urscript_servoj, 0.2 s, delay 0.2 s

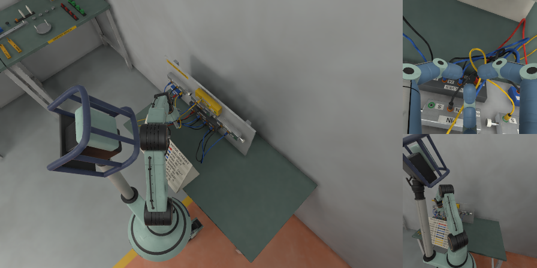R joints -47 28 98 -14 49 -17, 370 363 1010, 11 -5 -99, 29 96 -2, 23, tips 0 -20 133, 17 10 132, -17 10 132. Torso joints 304. Base. Camera 36 -253 2278, 28 32 -90, 73 -69 -2
servoj([-0.8275, 0.4809, 1.7155, -0.2528, 0.8562, -0.2891])
rq_move(213)
set_thumb([0.000, -0.020, 0.133])
set_index([0.017, 0.010, 0.132])
set_middle([-0.017, 0.010, 0.132])
set_torso([0.304])
set_base([0.000, 0.000, 0.0000])

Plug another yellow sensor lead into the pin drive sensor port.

servoj([-0.8244, 0.4797, 1.7167, -0.2511, 0.8545, -0.2931])
set_thumb([0.000, -0.020, 0.132])
set_index([0.018, 0.010, 0.132])
set_base([-0.004, 0.023, -0.0011])
